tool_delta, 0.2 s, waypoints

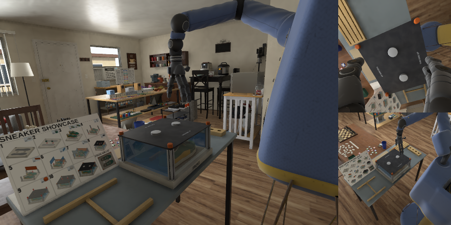R 36 140 969, -1 100 0, 47 0 -88, 152, tips 0 -92 176, 15 91 178, -15 90 178. Base. Camera 476, -1 23 97, 100 4 0

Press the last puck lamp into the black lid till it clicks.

done
